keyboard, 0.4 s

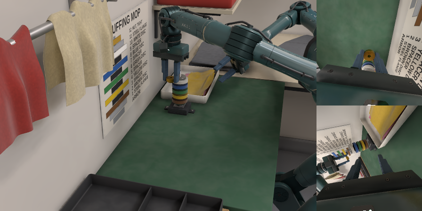R 230 587 1451, -76 46 -45, 40 89 24, 50. L 37 525 1268, 0 100 0, -86 0 50, 30. Base. Camera 700, -1 44 90, 100 1 0

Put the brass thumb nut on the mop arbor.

L> d9 r8 w41 x6
